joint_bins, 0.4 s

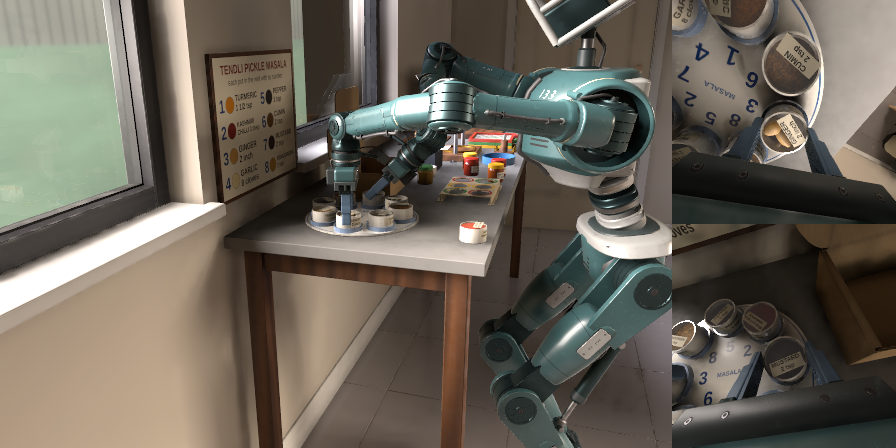R joints 114 18 -127 115 -126 73 124, 505 -98 48, 69 -17 -71, -25 -97 -1, 57. L joints 101 17 -111 68 -73 77 -132, 560 94 40, 0 0 -100, 0 100 0, 57. Torso joints 322. Base. Camera 449 1401 431, 10 -95 -30, -99 -10 -3

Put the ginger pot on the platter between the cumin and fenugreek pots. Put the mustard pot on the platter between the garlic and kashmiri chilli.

128 128 128 127 128 128 128 176 128 128 128 129 127 127 129 175 128 128 128 128
